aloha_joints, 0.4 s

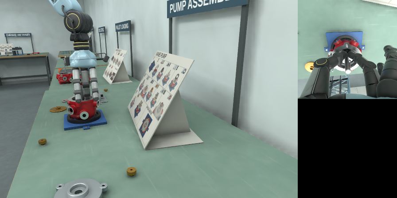R joints -14 30 -37 122 24 34 61, 572 -177 110, -1 -9 -100, -16 -98 9, 1, tips 0 -14 175, 30 110 167, 0 10 178, -30 110 168. Torso joints 529. Base. Camera 437 -1064 338, 40 87 -28, 90 -42 -2
[-0.252, 0.527, -0.650, 2.135, 0.412, 0.590, 1.060, 0.00, 0.000, -0.014, 0.175, 0.030, 0.110, 0.167, 0.000, 0.010, 0.178, -0.030, 0.110, 0.168, 0.529, 0.000, 0.000, 0.000]

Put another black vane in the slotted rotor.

[-0.252, 0.527, -0.650, 2.135, 0.412, 0.590, 1.060, 0.03, 0.000, -0.016, 0.176, 0.030, 0.111, 0.167, 0.000, 0.012, 0.178, -0.030, 0.110, 0.167, 0.529, 0.000, 0.000, 0.000]
